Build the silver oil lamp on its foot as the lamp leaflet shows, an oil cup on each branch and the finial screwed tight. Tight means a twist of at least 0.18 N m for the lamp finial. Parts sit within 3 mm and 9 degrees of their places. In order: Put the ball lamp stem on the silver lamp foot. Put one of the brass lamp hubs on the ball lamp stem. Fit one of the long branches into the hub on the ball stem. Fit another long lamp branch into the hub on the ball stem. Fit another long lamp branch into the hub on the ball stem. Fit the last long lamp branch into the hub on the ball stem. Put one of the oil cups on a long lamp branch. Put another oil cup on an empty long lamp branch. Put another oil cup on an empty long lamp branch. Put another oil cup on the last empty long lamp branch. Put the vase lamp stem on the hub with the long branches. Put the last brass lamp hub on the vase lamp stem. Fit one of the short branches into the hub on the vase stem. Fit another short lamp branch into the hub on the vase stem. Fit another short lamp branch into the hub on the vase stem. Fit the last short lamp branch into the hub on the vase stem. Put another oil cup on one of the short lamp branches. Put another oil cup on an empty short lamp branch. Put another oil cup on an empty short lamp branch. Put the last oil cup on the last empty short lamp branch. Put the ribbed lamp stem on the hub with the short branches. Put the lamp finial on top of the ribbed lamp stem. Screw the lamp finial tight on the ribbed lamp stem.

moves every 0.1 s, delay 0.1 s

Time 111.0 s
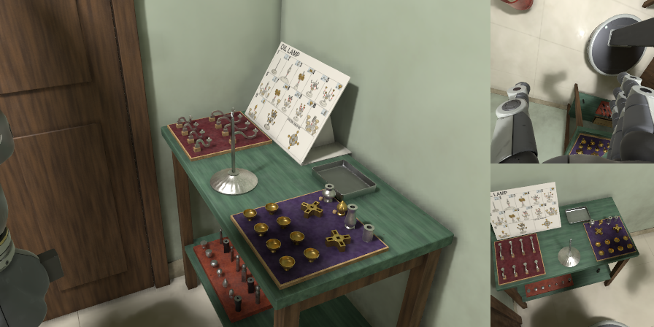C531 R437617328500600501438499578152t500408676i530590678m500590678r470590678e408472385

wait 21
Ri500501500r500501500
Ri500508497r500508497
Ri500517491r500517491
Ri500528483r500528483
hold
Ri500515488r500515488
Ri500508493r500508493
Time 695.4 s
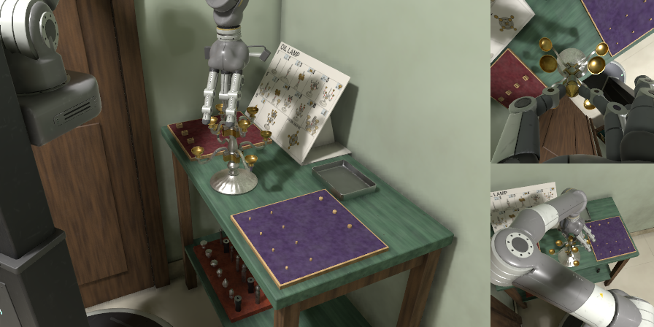C531 R492616521501600498473499404020t500477675i530612667m500521677r470612667e406502547

Ri500493504r500492505
Rr500492505
Ri500494503r500492505
Ri500493504
hold
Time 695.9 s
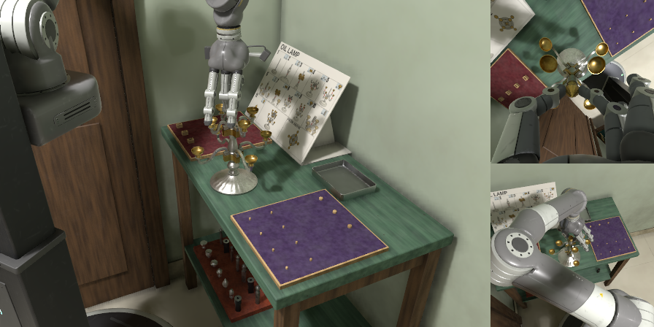C531 R492616521501600498473499404020t500477675i530603673m500521677r470601674e406502547

Ri500495502
R500500500500501500500
R500500500501503500500
R500500500501505500500i500498501
R500500500500507500500
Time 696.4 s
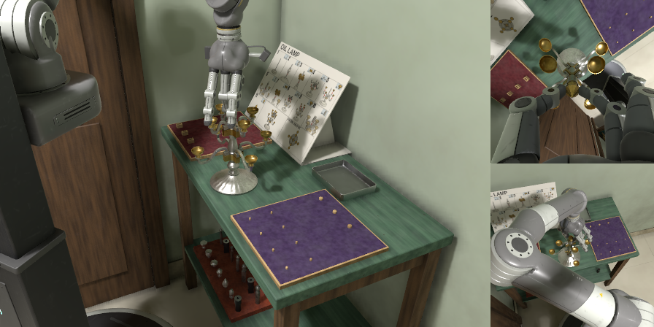C531 R492616521501600499470499405020t500477675i530596676m500521677r470599675e406502547

R500500501500507500500
R500500501500507500500
R500500500500507500500
R500500500500507500500
R500500500501507500500
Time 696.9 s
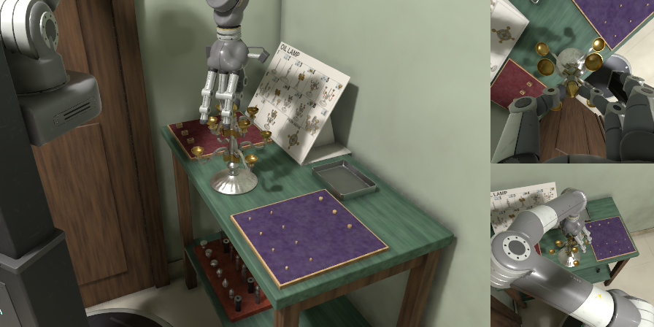C531 R492616521501600498458499409020t500477675i530594677m500521677r470599675e405505548

R500500500501506500500
R500500500500506500500
R499500501500505500500
R499500501500503500500
R500500500500503500500
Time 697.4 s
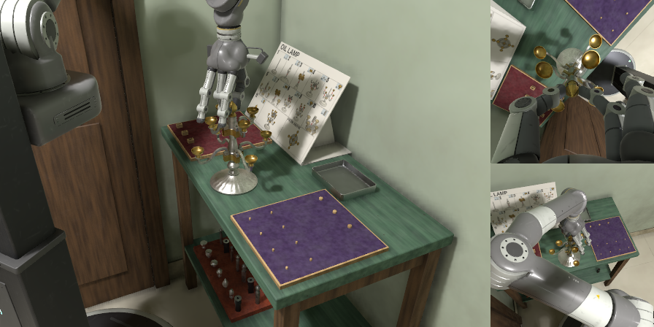C531 R492616521501600499449499414020t500477675i530594677m500521677r470599675e405506549

hold
R500500500501502500500
R500500500501503500500
R500500500500503500500
R500500500500502500500
